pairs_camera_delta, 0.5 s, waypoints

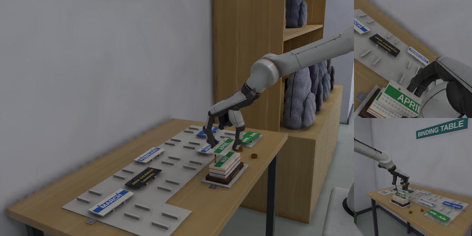R 163 89 1144, 4 95 30, -86 -12 49, 54, tips 21 28 177, 33 103 178, 9 103 177, -14 61 79, -31 60 72. Base. Camera 542, -5 -95 -30

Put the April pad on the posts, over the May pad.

position x=+1 y=+2 z=-4 rotation rx=-0.5 ry=+0.4 rz=-0.1 grip=-15 thumb thumb_x=+1 thumb_y=+8 thumb_z=-1 index index_x=-1 index_y=-5 index_z=-1 middle middle_x=+0 middle_y=-2 middle_z=+0 ring ring_x=+0 ring_y=+0 ring_z=+0 little little_x=+1 little_y=+0 little_z=+0 | base forward=+0 left=+0 turn_left=+0.0
